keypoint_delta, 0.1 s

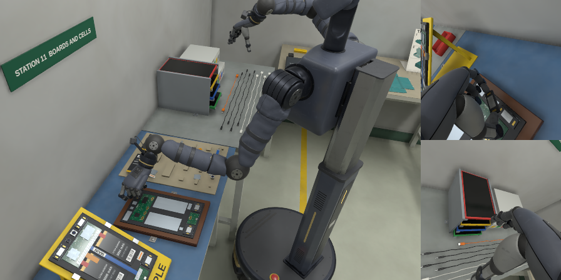R 156 529 1401, 0 100 0, -67 0 74, 96, tips 15 -12 123, 21 106 124, 4 106 125, -13 107 122, -28 104 102. L -247 912 825, 0 100 -1, 64 1 77, 24, tips 16 -20 107, 17 -73 108, 6 -45 63, -10 -42 56, -22 -42 51. Base. Camera 957, 3 61 79, 100 -5 0

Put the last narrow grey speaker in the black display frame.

R500500500 L493500461486500490517500506t500495499i501506498m500500500r500500500l500500500 B500500500
